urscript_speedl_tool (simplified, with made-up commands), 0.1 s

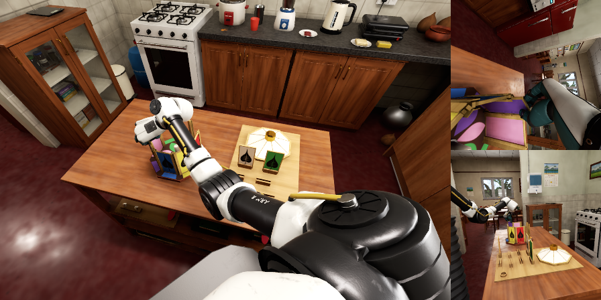R -299 572 524, -36 83 43, -84 -8 -54, 0, tips 14 37 123, 23 52 125, 6 53 125, -10 43 56, -22 42 51. Base. Head -35 50. Camera 1542, 0 77 64, 100 0 0

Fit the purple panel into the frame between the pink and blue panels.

speedl(in_tool([0.033, -0.008, 0.057, 0.00, 0.00, 0.00]), a=5)
rq_move(255)
set_thumb([0.000, 0.000, 0.000])
set_index([0.000, 0.000, 0.000])
set_middle([0.000, 0.000, 0.000])
set_ring([0.000, 0.000, 0.000])
set_little([0.000, 0.000, 0.000])
set_base([0.000, 0.000, 0.00])
set_head([0.00, 0.00])
